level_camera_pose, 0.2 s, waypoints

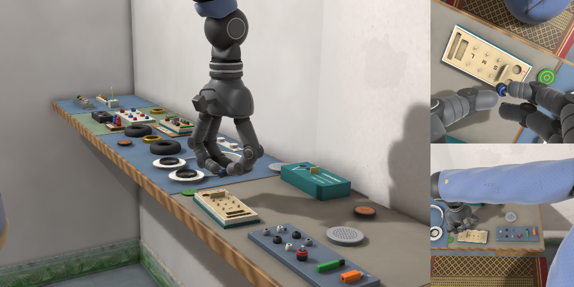R 20 302 916, 0 100 0, -74 0 67, 5, tips 0 -17 159, 15 15 160, -15 7 158. Camera 361, 0 26 97, 100 0 0
R505576479500600500426500567005t500500500i500500500m500500500

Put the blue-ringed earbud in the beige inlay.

R503581482500600500425500567000t500504498i500495498m500501500
